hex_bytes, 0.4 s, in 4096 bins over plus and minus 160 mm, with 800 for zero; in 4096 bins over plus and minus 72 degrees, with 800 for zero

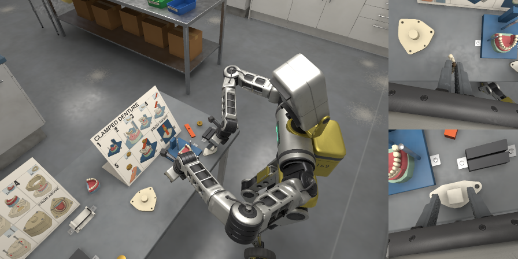R 83 1030 766, -32 92 22, 57 0 82, 50. L -93 914 526, -30 91 30, 70 0 71, 8. Base. Camera 1087, -1 77 64, 100 1 0

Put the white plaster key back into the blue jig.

77D80592F7FC7FF8068AD800800800800800800FF7800800800
